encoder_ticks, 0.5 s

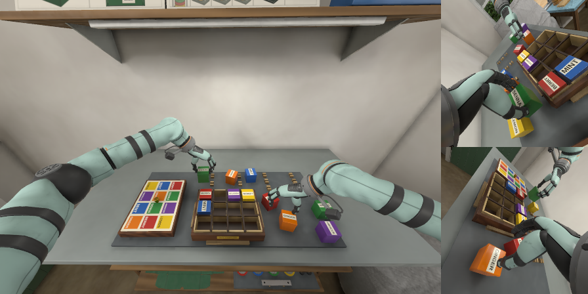R joints 53 69 -44 114 106 -68 4, 466 -185 92, 1 -1 -100, 43 90 0, 58, tips 13 4 105, 20 74 105, 5 75 105. L joints 83 45 -63 68 133 -80 -28, 591 101 129, 0 2 -100, -10 100 2, 41, tips 13 -12 104, 20 -66 106, 5 -66 105. Torso joints 235. Base. Camera 159 4 538, 83 5 -56, 6 -100 -1
2649,2835,1547,3345,3255,1279,2098,58,13,4,105,20,74,105,5,75,105,2991,2559,1331,2822,3561,1138,1734,41,13,-12,104,20,-66,106,5,-66,105,235,0,0,2048

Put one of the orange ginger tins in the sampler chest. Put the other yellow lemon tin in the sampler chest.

2607,2853,1576,3298,3427,1222,1837,58,13,3,104,20,75,105,5,75,105,3111,2640,1126,3196,3018,1336,2767,26,14,-23,103,20,-61,105,5,-59,104,235,0,0,2048
